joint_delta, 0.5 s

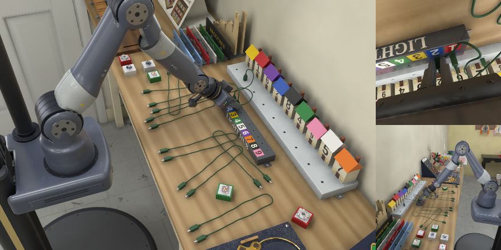R joints -5 45 98 0 -8 0, 629 54 899, 70 7 -71, -9 100 0, 11. Torso joints 511. Base. Camera 117 -913 1848, 24 68 -70, 94 -33 0

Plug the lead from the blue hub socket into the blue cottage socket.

R501498500486504514515 B500500500
